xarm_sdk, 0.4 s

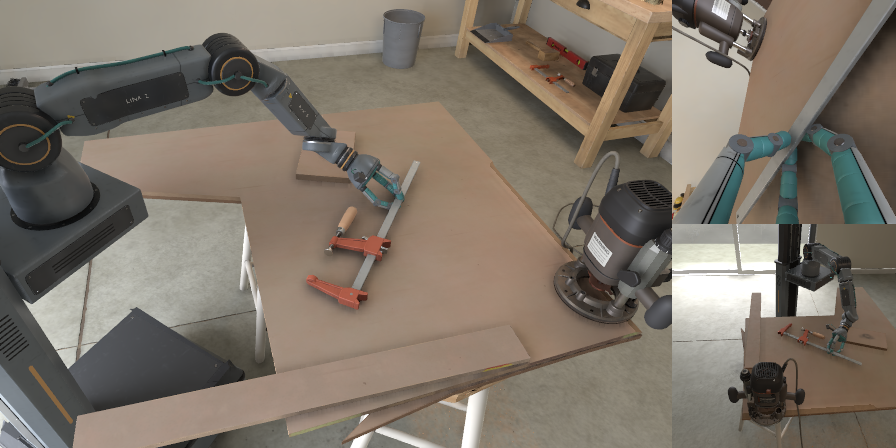R 596 -542 798, 10 -90 -43, 0 43 -90, 12, tips 0 1 141, 14 16 148, -13 16 148. Camera -315 -840 1553, 65 34 -67, 49 -87 3
arm.set_servo_cartesian([595.7, -542.0, 798.4, -115.2, 2.5, -175.1])
arm.set_gripper_position(74)
arm.move_thumb(0.0, 0.5, 141.5)
arm.move_index(13.7, 16.0, 148.4)
arm.move_middle(-13.2, 16.3, 148.3)

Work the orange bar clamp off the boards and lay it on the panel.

arm.set_servo_cartesian([596.1, -547.3, 796.2, -123.2, 2.0, -175.6])
arm.set_gripper_position(117)
arm.move_thumb(0.0, -4.4, 142.3)
arm.move_index(17.9, 18.5, 148.5)
arm.move_middle(-17.4, 19.1, 148.4)
